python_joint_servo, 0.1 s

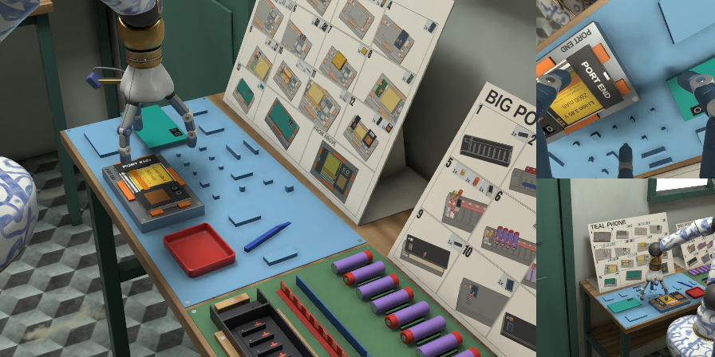R joints -115 -45 -106 121 -54 58 23, 434 -52 61, -1 0 -100, 96 28 -1, 124, tips 0 -71 148, 59 34 148, -61 35 148. Torso joints 479. Base. Camera -206 -1054 717, 57 62 -53, 73 -68 0
arm.servo_j([-2.008, -0.794, -1.848, 2.120, -0.941, 1.018, 0.396])
arm.gripper.move(0.124)
arm.move_thumb(0.000, -0.071, 0.148)
arm.move_index(0.059, 0.034, 0.148)
arm.move_middle(-0.061, 0.035, 0.148)
torso.move(0.479)
base.move(0.000, 0.000, 0.000)

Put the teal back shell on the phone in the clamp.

arm.servo_j([-2.185, -0.848, -1.864, 2.041, -0.972, 1.061, 0.338])
arm.gripper.move(0.113)
arm.move_thumb(0.000, -0.065, 0.149)
arm.move_index(0.051, 0.030, 0.148)
arm.move_middle(-0.053, 0.030, 0.148)
